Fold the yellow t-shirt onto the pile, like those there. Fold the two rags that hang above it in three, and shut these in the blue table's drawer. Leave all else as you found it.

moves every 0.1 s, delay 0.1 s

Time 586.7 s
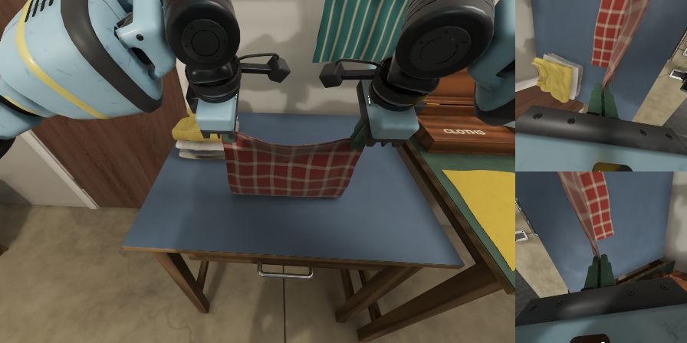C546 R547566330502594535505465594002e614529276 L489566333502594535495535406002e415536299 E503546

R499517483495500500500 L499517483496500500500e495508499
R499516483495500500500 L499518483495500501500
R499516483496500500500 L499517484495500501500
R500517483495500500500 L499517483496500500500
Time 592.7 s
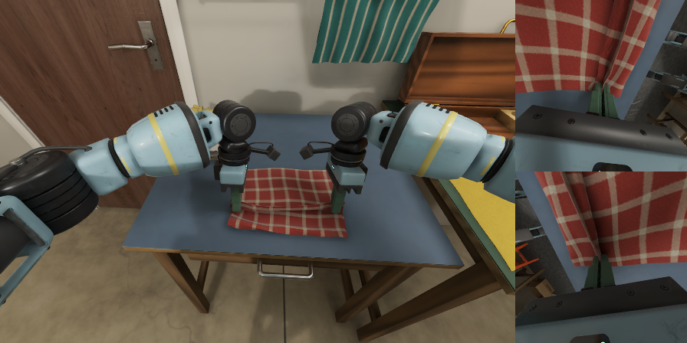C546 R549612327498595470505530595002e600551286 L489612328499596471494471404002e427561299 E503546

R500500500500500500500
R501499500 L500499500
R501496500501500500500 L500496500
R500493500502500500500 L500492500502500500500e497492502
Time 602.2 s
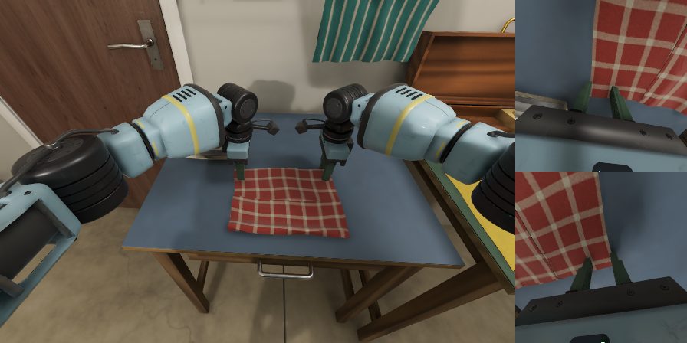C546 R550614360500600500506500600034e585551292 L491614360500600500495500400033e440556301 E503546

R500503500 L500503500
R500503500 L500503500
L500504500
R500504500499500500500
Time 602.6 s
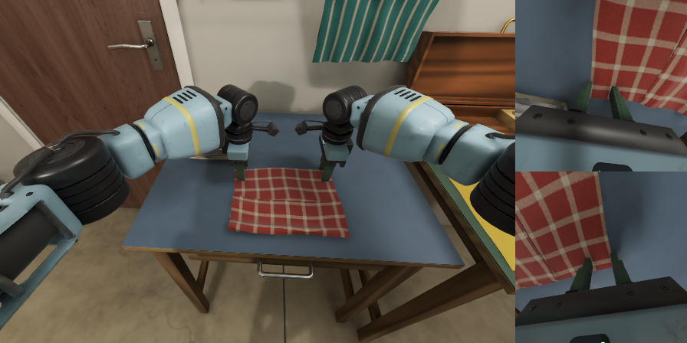C546 R550615360500600501506499600034e585551292 L491615360500600501495501400033e441556301 E503546

hold
R500503500
L500503500
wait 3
R500504500500500500496 L500503500499500500496
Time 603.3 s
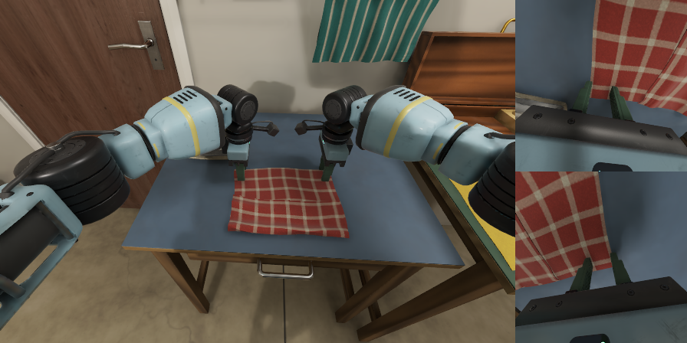C546 R550615360500600500506500600034e585551292 L491615360500600500495500400033e441556301 E503546

R500503499 L500504499
R500503498499500500495 L500503498500500500495
R500504498
R500503498500500500494 L500504498500500500495
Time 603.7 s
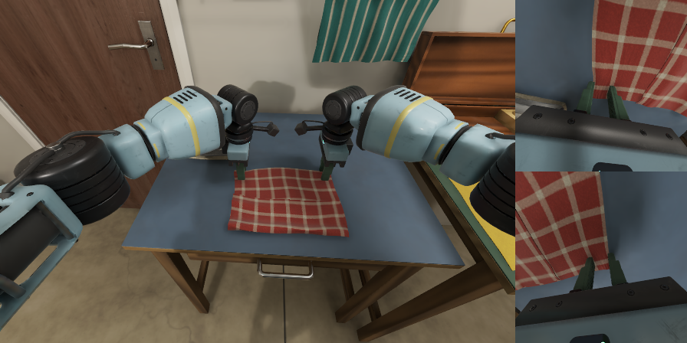C546 R550615359500600500506500600025e585551292 L491615359500600500495500400025e440556301 E503546

R500503497 L500504498
R500504497499500500495 L499503498499500500494
L499503497
R500503498499500500494 L499504498500500500495
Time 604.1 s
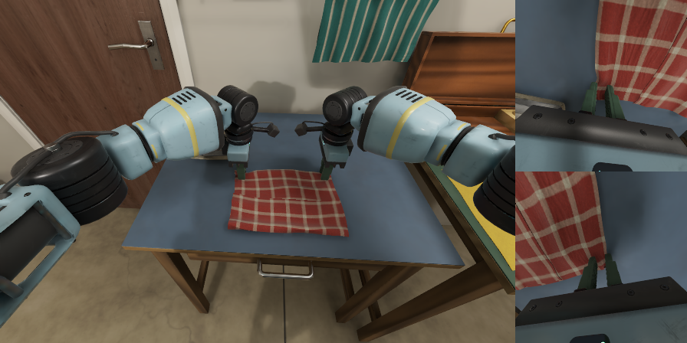C546 R549615359500600500506500600016e586551292 L491615359500600500495500400015e439556301 E503546

R500503497 L500504498
R501503497500500500497 L499504497499500501495
R501504497 L499504497
R501504498499500500495 L499503498500500500495
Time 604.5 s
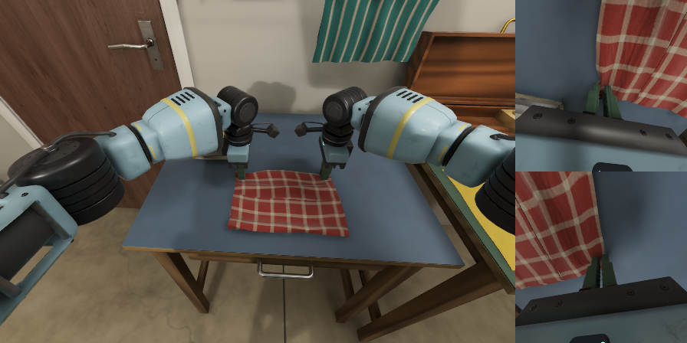C546 R549615358500600500506500600006e588551291 L491615358500600500494500400009e439556301 E503546

R501503498 L499504498500500500495
R502504498 L499504498
R502504498
hold
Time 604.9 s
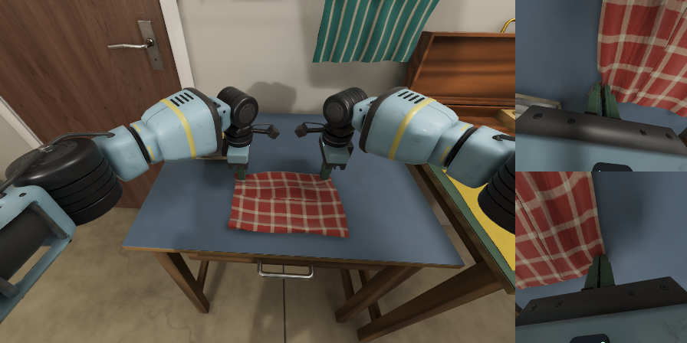C546 R549615357500600500506500600002e588551291 L491615357500600501494501400005e438557301 E503546

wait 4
L499503500
hold
hold
R502500499501500499500 L499500499501500500500
R501497498503500499500 L499497499502500500500
R501492497505500500500 L498493498504500500500
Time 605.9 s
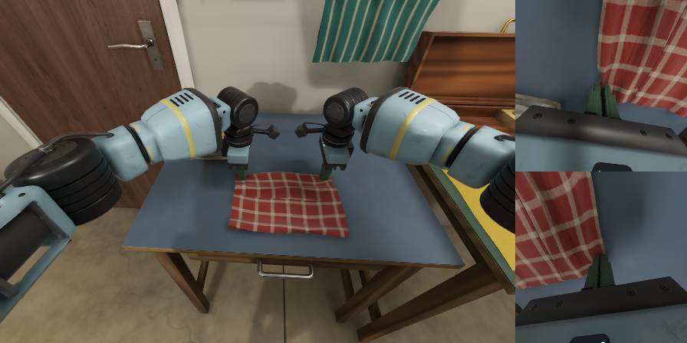C546 R549614356500600501506499600002e590550290 L491614356500600501494501400002e436556301 E503546

R501487496506500500500 L499489497507500500500
R500485493507500500500 L499486495508500500500
R500485491508500499500 L499486492508500500500
R500485489508500499500 L500486490508500500500
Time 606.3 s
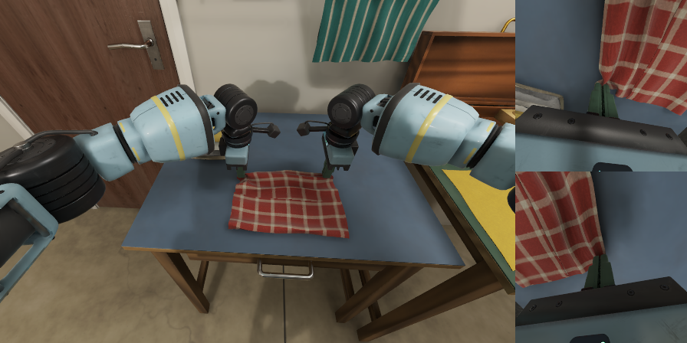C546 R549609354501599511506488599002e598547287 L491609355501599512494512401002e428555301 E503546

R500487487507500500500 L500487490507500500500
R500489485507500500500 L500489489507500500500
R500490484507500500500e518492490 L500491487507500499500
R500492483507500500500 L499492486507500499500
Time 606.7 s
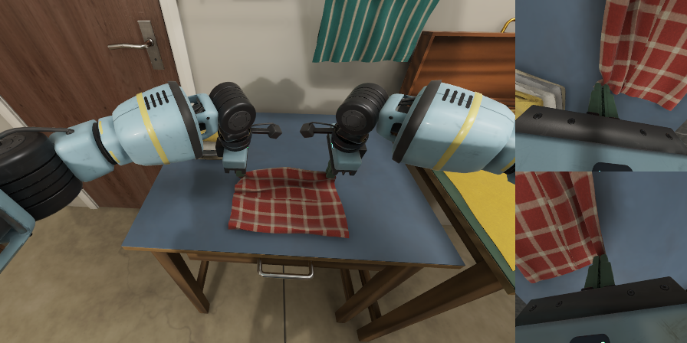C546 R549603348501597523506476597002e606544283 L491604350501597523495523403002e421553300 E503546

R499493483507500499500 L499493485507500500500
R500494483506500499500 L500494485506500500500e490495498
R500496482506500500500 L500496485506500500500
R500498482507500500500 L500498485507500500500
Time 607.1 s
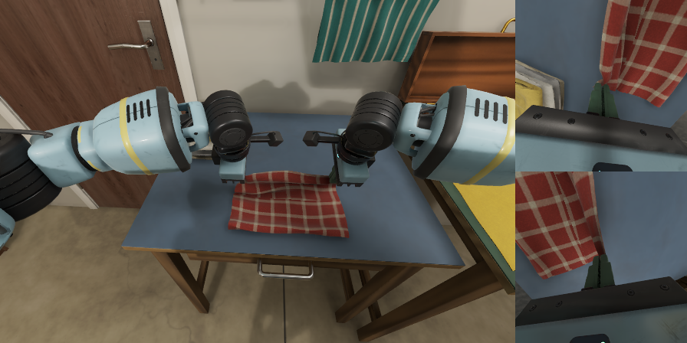C546 R549600341502594534505466594002e613543279 L490601343502594534495534406002e416552299 E503546

R500500482507500499500 L500500484507500500500
R499501482507500499500 L500500485507500500500
R499502481507500500500 L499501485507500500500
R500503482507500500500 L499503485507500500500
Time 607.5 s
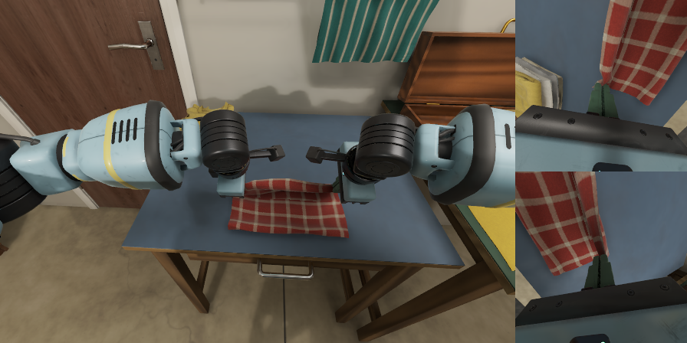C546 R549600333503590544505456589002e617544275 L490601336502590544495544410002e413553298 E503546

R500505483507500499500 L500504485507500500500
R500508484507500499500 L500506486507500500500
R500510485508500499500 L500509487508500500500
R500512487509500499500e505507496 L500511489509500499500
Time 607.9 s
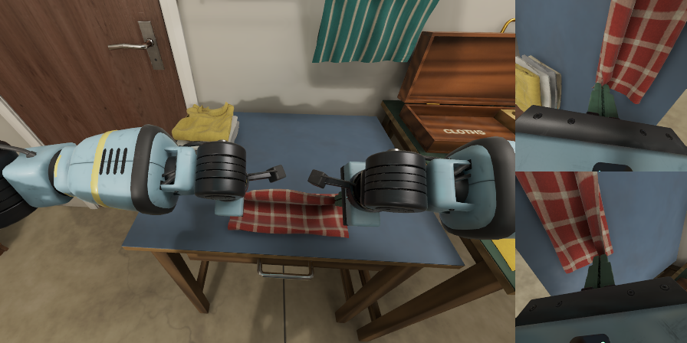C546 R549602325504584554505446584002e620547273 L490603330502584554495554416002e412556297 E503546

R500513490509500500500 L499512492508500499500
R499513493508500500500 L499512495508500500500
R499513494506500500500 L500511496507500500500
R500510497505499500500 L500510497505500500500
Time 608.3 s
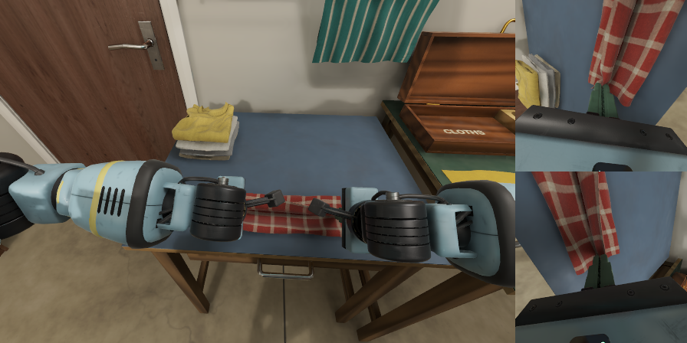C546 R548609321504576565505435576002e620552272 L490609326503576565496565424002e411560296 E503546

R500508498504500499500 L500507498504501500500
hold
R500501500501500500500
hold
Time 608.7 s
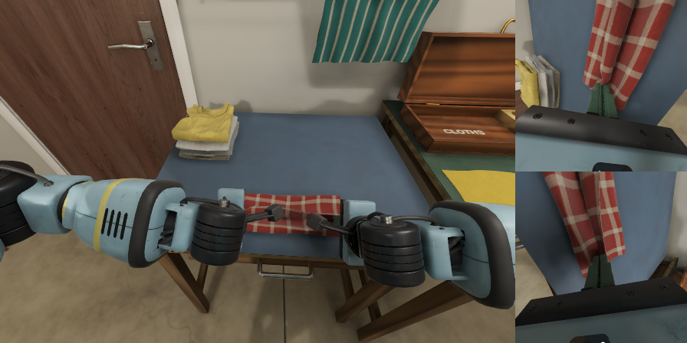C546 R548611320505573568504432573002e620554272 L490610326504574568495568427002e411562296 E503546

hold
hold
R500499498498500500510 L500499498498499500507
R500497495495500500520 L500497495496499500520
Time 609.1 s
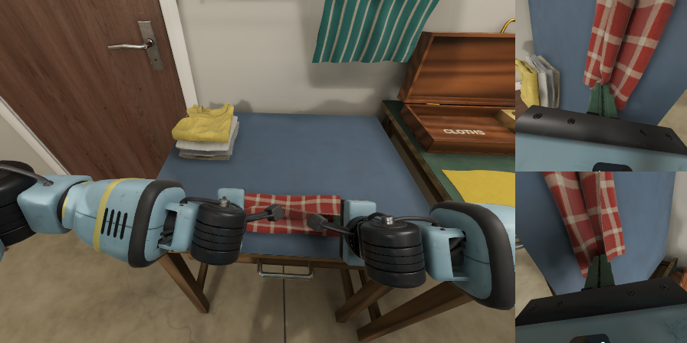C546 R548611320504573568504432573002e621554271 L490610326504574567495567426002e411562296 E503546

R499495492493500501500 L500496492494500500500
R499495490491500501500 L499496490491500501500e500492502
R499497490489500500500 L499498489489500501500
R500499490488500500500 L500499490488499500500
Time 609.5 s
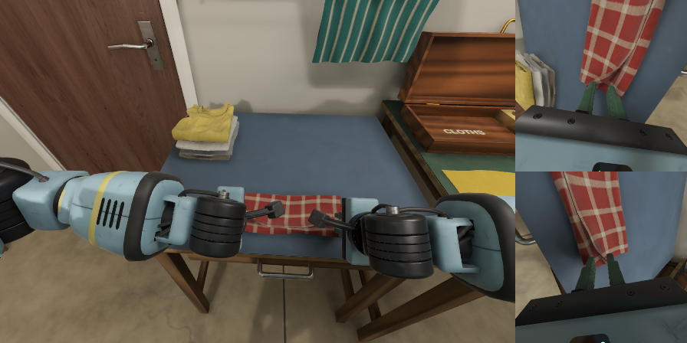C546 R548609316503581559505441581022e621551272 L490609322503581559495559419022e411559296 E503546

R500500490487500501500 L500500490487499500500
R500500491487500501503 L500499490487500501500
R499500491488500501500 L500500491488500501503
R499500491488500501500e498493502 L500500492488500500503
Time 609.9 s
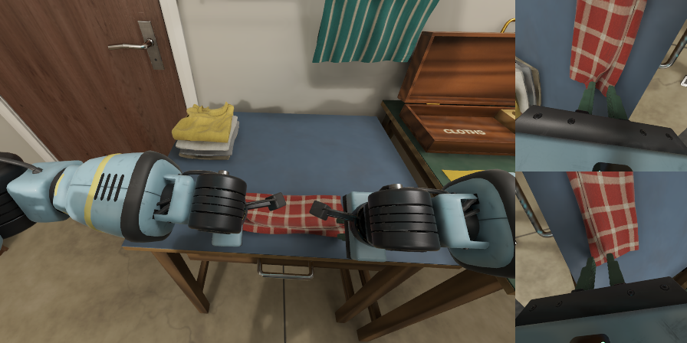C546 R548609312502591542505458591025e621549272 L490608318502591542495542409022e412559296 E503546

R500500494490500500500 L499501493490500500500
R500500496493500500500 L499500496493500500500
R500500498496500500500 L500500498
R500500499
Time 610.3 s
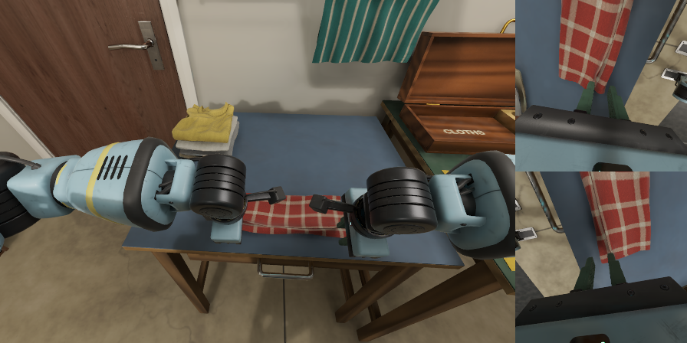C546 R548609310502596530505470595025e620547273 L490609315502595530495530405025e411559296 E503546

hold
hold
R500502495499500500500 L500502496499500500500
R500503491 L499503491498500501500
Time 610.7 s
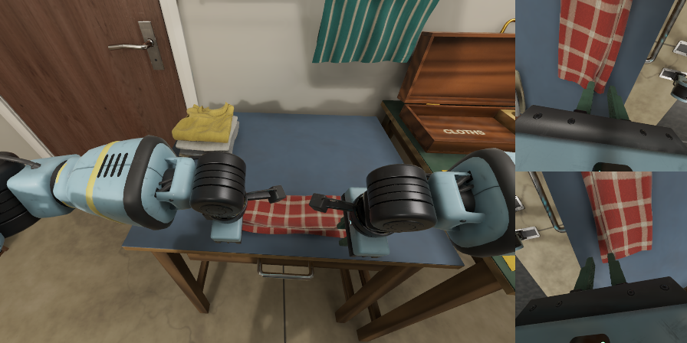C546 R548609309502596529505471596025e620547272 L490609314502596529495529404025e411559296 E503546

R500503488498500500500 L499503489497501501500
R499501488497500500503 L499501488497501500503
R499497492500500500500 L499497491499500500500
R500493496503500500506 L500493495503500500503
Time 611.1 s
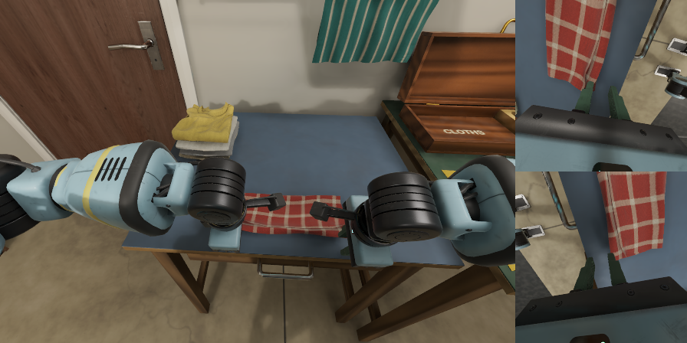C546 R547609304502596527505473596028e621548272 L489609310501597526494526404028e411560296 E503546

R500487498505500500500 L501487498505500500500
R500483499505500500500 L500483499505500500500
R500484500504500500500 L500484499504500500500
R500487500503500500500 L500487500503500500500
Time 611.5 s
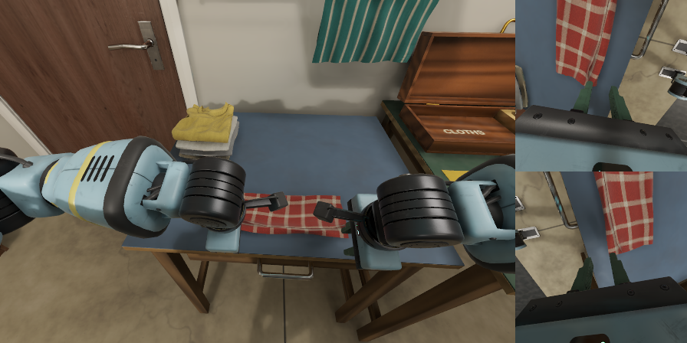C546 R547603304502594533505467594031e622545271 L489603309501594533494533406031e411557297 E503546

R500492501 L500492501
R500498500500500500503 L500498500500500500503
hold
hold
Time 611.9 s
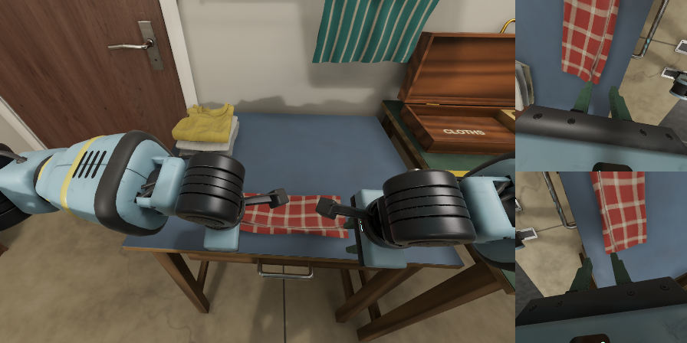C546 R547601304502594535505465594034e622544271 L489601309501594534494534406034e412556297 E503546

R500500500 L500500500
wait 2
R498497504502500499500 L499497503503500500500e498493501
R496493508505500499500e495494505 L497493507505500499500e496491500
R493489512509500500500 L495489511508500499500e493492499
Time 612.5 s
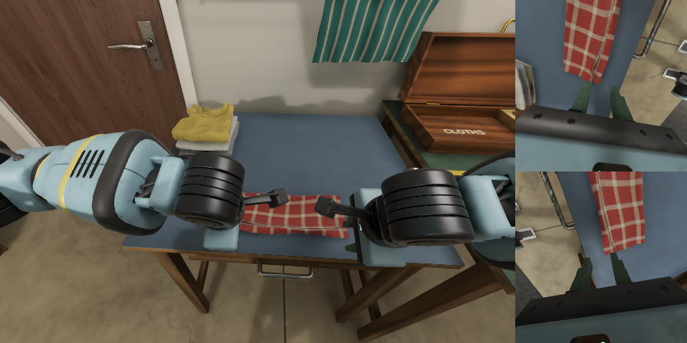C546 R546599306502592540505460592034e621543272 L488599311502592539495539408034e411553297 E503546

R491486516511500500503 L494486514511500499503e493493498
R489484519513500499500 L493483517514500500500
R489481522515500499500 L493481519515500499504
R490481522516500499500 L493481520516500499500
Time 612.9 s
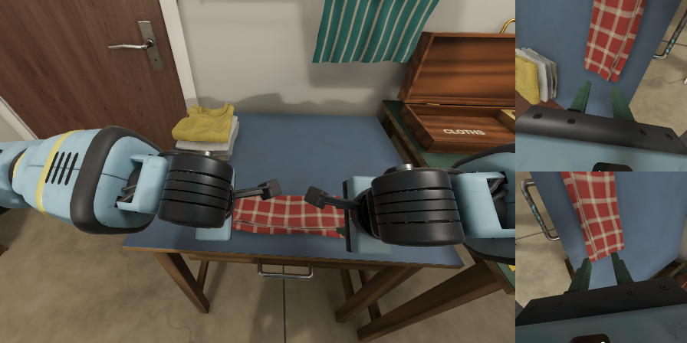C546 R542592313503583555504445583037e617541276 L486592318503583555495555417040e407550296 E503546

R491481522516500499504 L494480520516500499500
R493481522516500499500 L495481520516500499500
R494481522516500499500 L496482519516500499504
R495482521516500499500 L498482519516500499500
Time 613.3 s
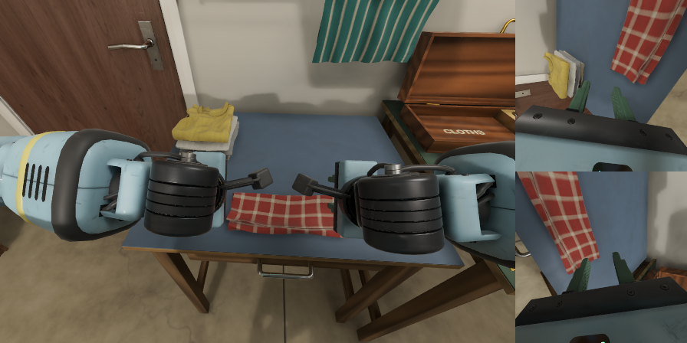C546 R538583324505565576503424565041e613540279 L483583327505565576497576435044e404547295 E503546

R497482521516500499503 L498481520516500499500
R498482520516499499500e497495502 L499482520516500499500
R499483520516499499500 L499483519516500500500
R500483520516500500500 L500483518516500500500e500497500
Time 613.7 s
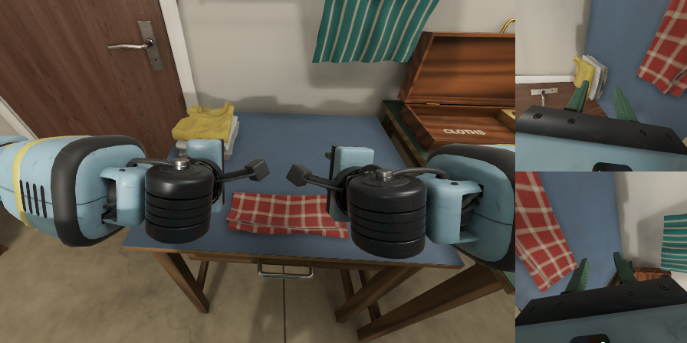C546 R538576332505547588502412547044e611538280 L483576335505547588497588453044e403546295 E503546

R501484519516500500500 L501483518516500499500e501497500
R502484519516500499500 L503484518516500499500e503499501
R502484518516500499500 L503484518516500499500e504499502
R503484518516500499500 L503484518516500499500
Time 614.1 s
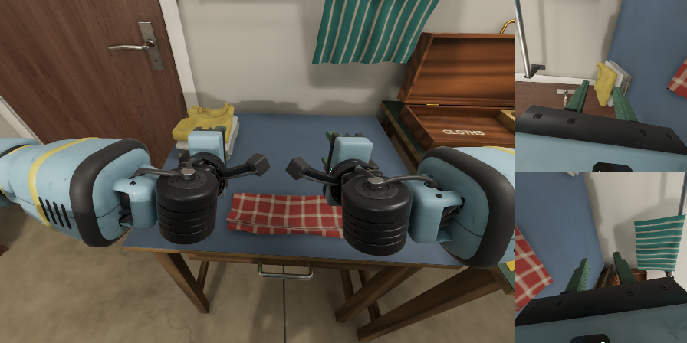C546 R539569341506525597501403525044e610540281 L484569343506524597499597476044e404545295 E503546

R504485517516500499503 L504484518516500499503
R505486516514499500500 L505486516514500499500
R505489513512499500500 L505489513512500500500
R504492510510500499500 L503492510509500500500
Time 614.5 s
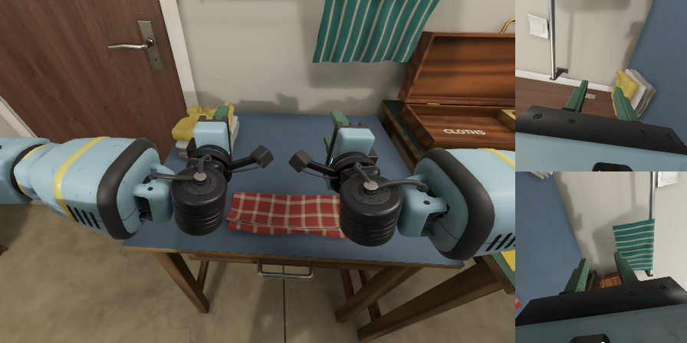C546 R541562348505501600500400501047e611541280 L486562351506501600500600499047e407546296 E503546

R503494506507500499500 L502494507506500500500
R501497503503500500500 L501497503503500500500
hold
R500500500
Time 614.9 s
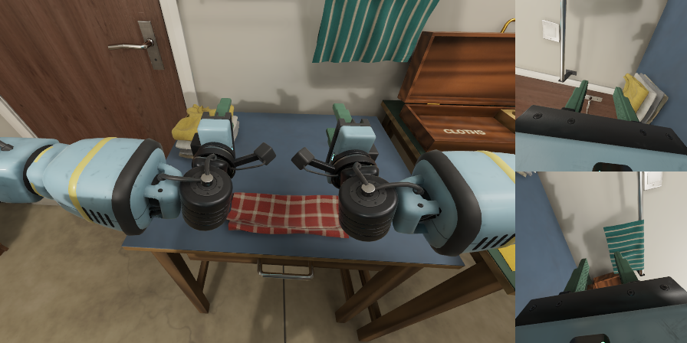C546 R541561349505497600499400497047e611542280 L487560352505497600500600503047e408546296 E503546

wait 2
B502497500
B505493500
B508488500
B511482500
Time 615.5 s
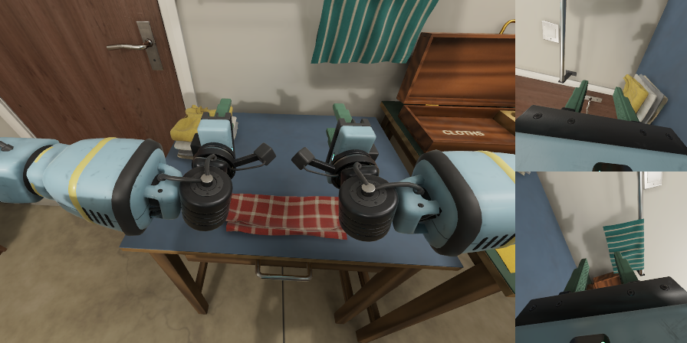C546 R542560349506497600499400497047e612542280 L487560352506497600500600503047e408547297 E503546

B514477500
B516474500
B518471499
B520468499
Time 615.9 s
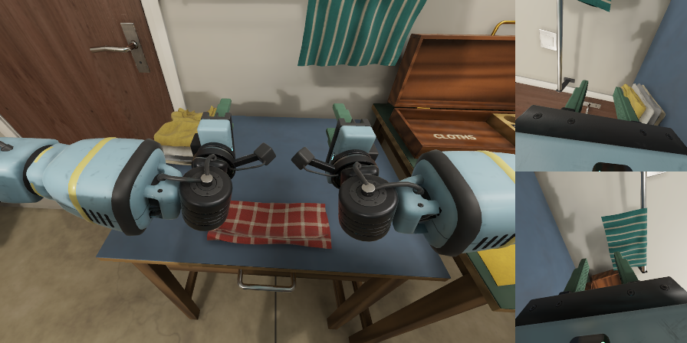C546 R541561349506497600499400497047e610542279 L487560352506497600500600503047e406546296 E503546

B521466500
B522465500
B522464500
B522464500
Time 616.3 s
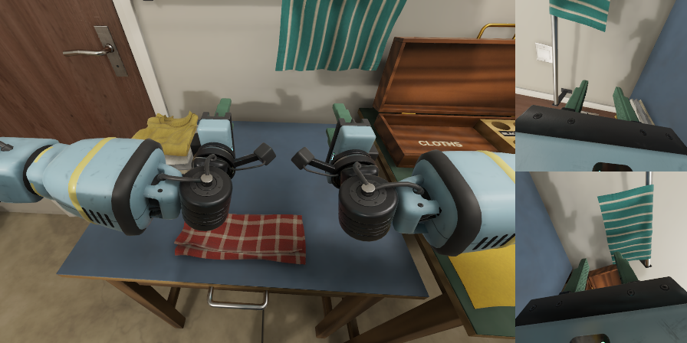C546 R541561349506497600499400497047e611542280 L487561352505497600500600503047e408546296 E503546

B521466500
B520468499
B519470499
B517473500
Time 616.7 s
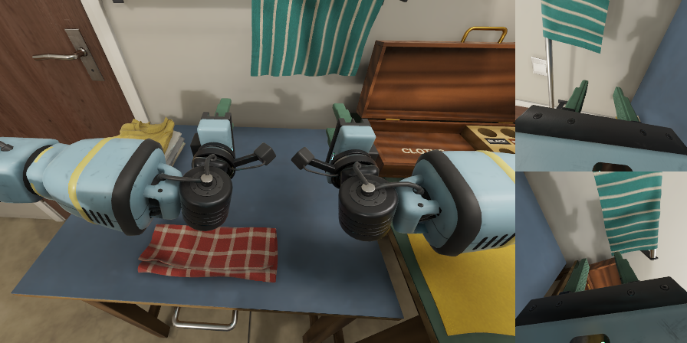C546 R541561349505497600499400497047e611542280 L486561352505497600500600503047e408546296 E503546

B515477500
B512481500
L499500500 B509486500
B505491500
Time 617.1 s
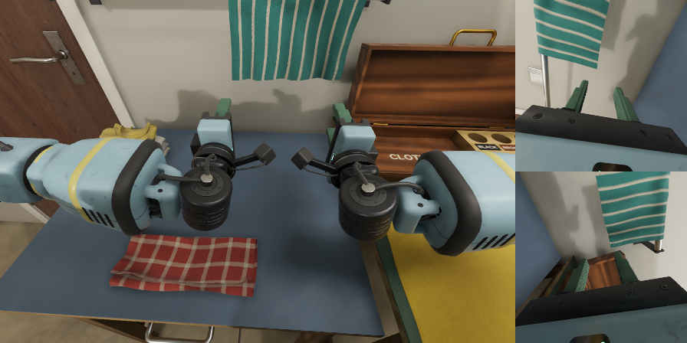C546 R541561349505497600499400497047e611542280 L486561352505497600500600503047e407546296 E503546

hold
hold
hold
hold
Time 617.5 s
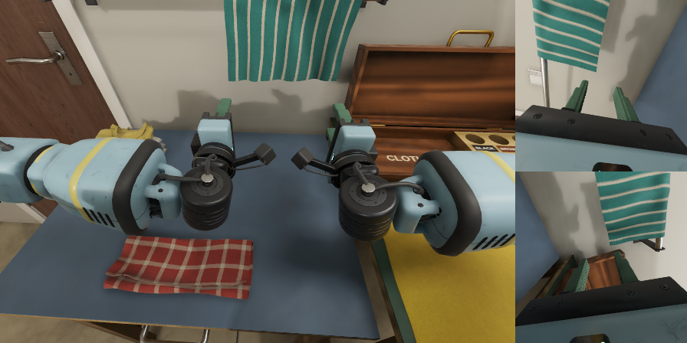C546 R541560349505497600499400497047e612542280 L487561352505497600500600503047e408547297 E503546

hold
hold
hold
R500498506504500500500 L500498506504500500500
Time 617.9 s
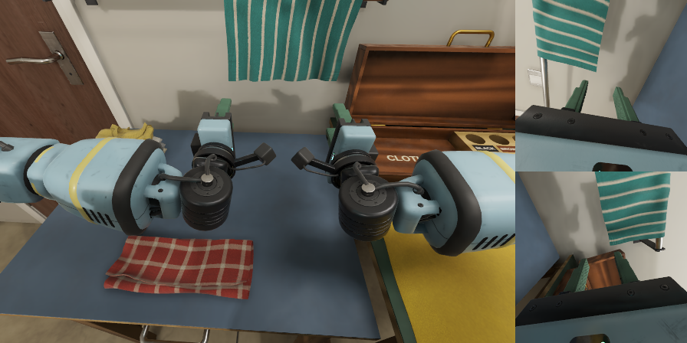C546 R541560349505496600499400496047e611542280 L487560352505496600500600503047e408547297 E503546

R501496514508500500500 L501496514508500500500
R501494522512500500500 L502494521512500499500
R501491526516500499500 L502491526516500499500
R500491528517499499500e488507508 L502491528517500499500e511505503
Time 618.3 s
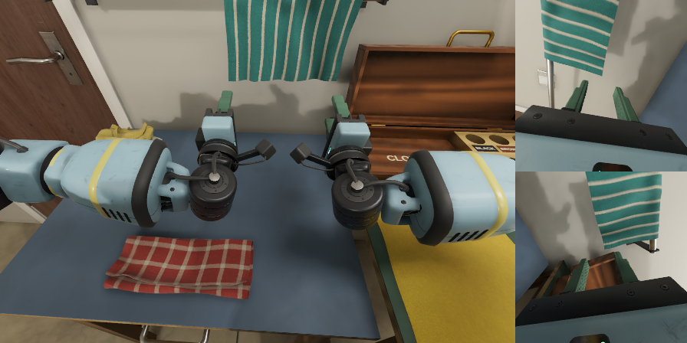C546 R542558358506479598499402479047e608545282 L487558361505480598501598520047e410549297 E503546

R501491527517499500500e486505508 L503492527517500499500e513505504
R501492522514500500500 L502492521514500500500e514504504
R501495515509500499500 L501495514510500500500
R500497507505500499500 L500497507
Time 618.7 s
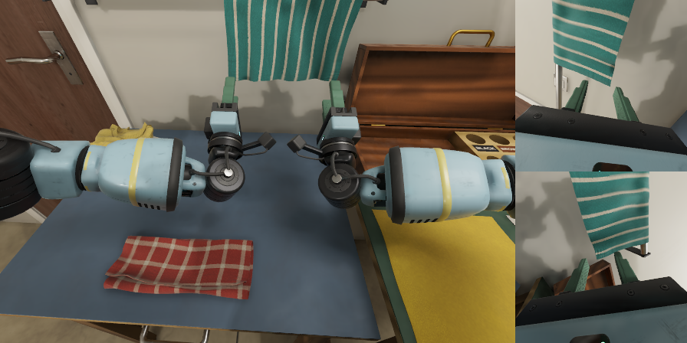C546 R542554368505459591498409459047e603548285 L488554371505459591502591541047e416551299 E503546

R500499502
L500500500500500500500
hold
hold
R501499502 L500500502
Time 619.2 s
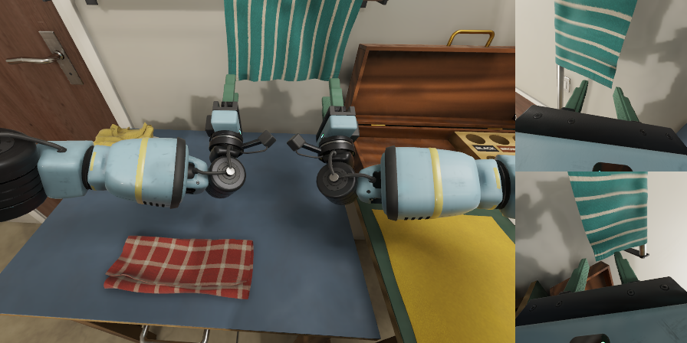C546 R542554368505458591497409458047e603548285 L488554371505458591502591542047e416551299 E503546

R501498504 L500500503
R502498506 L501500505
R502498507499500501500 L502500508
R502497509 L502500510
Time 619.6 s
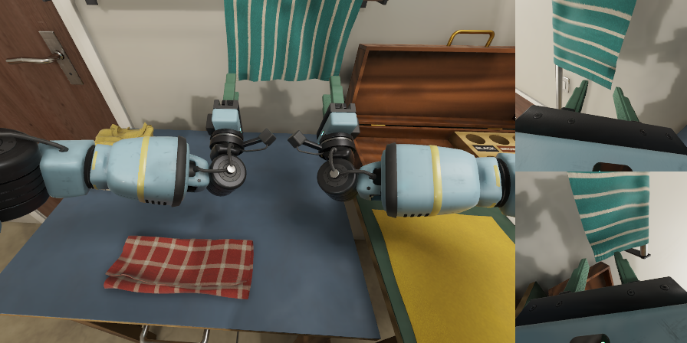C546 R543553371505459591498409459047e603548285 L489554373505458591502591542047e417551299 E503546

R502496510 L501499510
R502495511 L501499510
R502495511 L501499511
R501496512 L501498512
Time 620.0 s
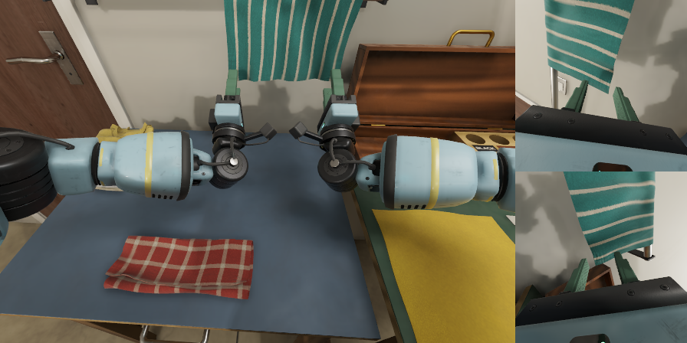C546 R544551375505459591498409459047e602547286 L489554378505458591502591542047e419552300 E503546

R501497513 L501497512
R500496511e495495503 L500495509e504494501
R500495507 L500494507
R500493504 L500493504
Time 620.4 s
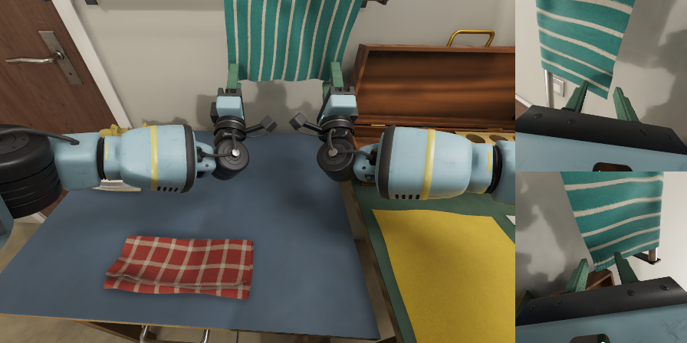C546 R544550380505459591498409459047e600546287 L489552382505458591502591542047e421550300 E503546

R500492502 L500493501
R500492500 L500492500
R500495500 L500494500
R500498500
